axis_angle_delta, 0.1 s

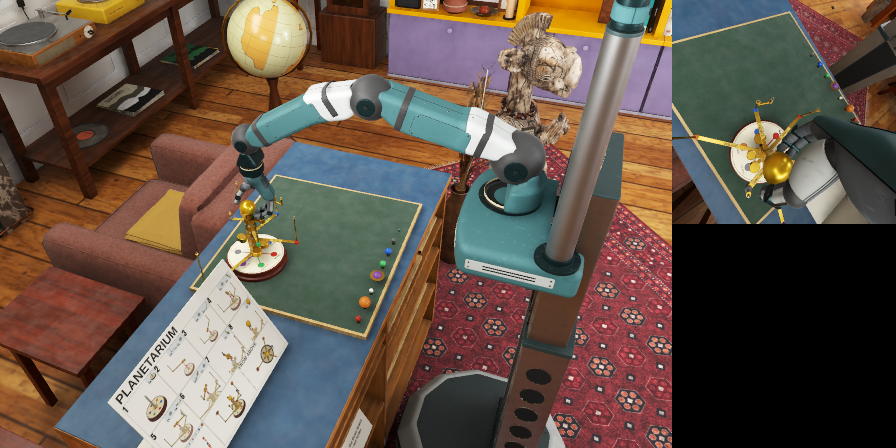R 740 43 225, 58 16 -80, -77 -21 -60, 51, tips 16 14 125, 24 79 125, 6 80 125. Base. Camera 12 1090 1241, 30 -69 -66, -93 -37 -4

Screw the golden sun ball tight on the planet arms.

position: 0.1 0.0 0.4; rotation: 0.00 0.00 1.00 23.5; gripper: 5.0; thumb: -0.1 0.1 0.0; index: 0.0 0.1 0.0; middle: 0.0 0.0 0.0
base: 0.0 0.0 0.0
